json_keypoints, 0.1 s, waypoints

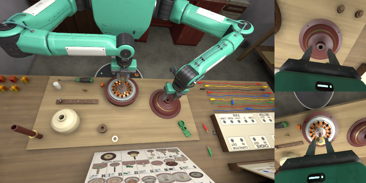R 468 3 161, 0 0 -100, 0 100 0, 33. L 541 270 87, 1 0 -100, -3 100 0, 54. Base. Camera 848 -26 694, -49 16 -86, 6 99 15
{"right": {"points": [468.3, 2.1, 280.6, 468.1, -23.9, 160.5, 468.1, 29.1, 160.7]}, "left": {"points": [539.7, 269.9, 207.4, 540.1, 306.8, 87.3, 542.7, 232.8, 87.4]}, "base": [0.0, 0.0, 0.000]}

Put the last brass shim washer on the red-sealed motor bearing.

{"right": {"points": [466.3, 2.0, 276.2, 467.4, -21.2, 156.1, 467.0, 26.5, 156.3]}, "left": {"points": [539.9, 269.7, 207.4, 540.6, 306.8, 87.4, 542.1, 232.8, 87.4]}, "base": [0.4, 0.1, 0.000]}
